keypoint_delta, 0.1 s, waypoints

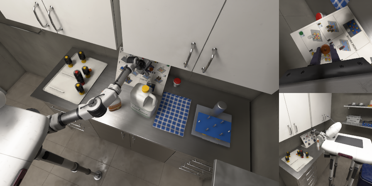R 111 904 778, 59 72 36, -54 69 -49, 28. Base. Camera 1124, 2 85 53, 100 -3 0

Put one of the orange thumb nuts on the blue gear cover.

R501500500493509494506493505 B507452491
